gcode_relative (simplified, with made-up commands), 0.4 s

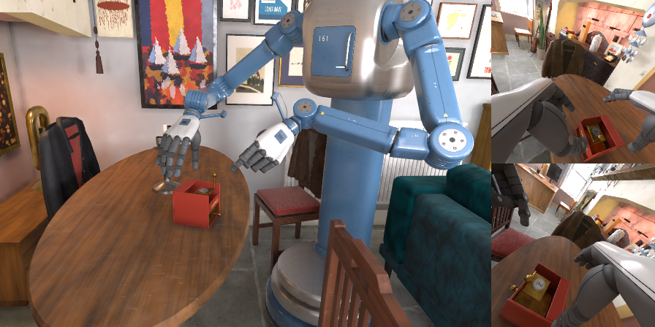R 709 -224 194, 15 9 -98, 85 49 17, 136, tips 22 -19 173, 30 153 175, 6 154 176, -18 153 170, -40 150 144. L 614 -51 243, 30 -68 -66, -87 -48 10, 48, tips 21 -16 177, 21 -108 178, 8 -62 106, -14 -57 94, -30 -55 85. Camera 1367 704 583, -69 -66 -31, -70 71 3

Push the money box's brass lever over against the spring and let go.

T2 G91 G1 X-12.9 Y-19.7 Z-33.8 A1.5 B0.5 C-3.3 S36.8
T2 M100 (thumb) 0.0 -6.0 0.0
T2 M100 (index) 0.3 5.6 0.0
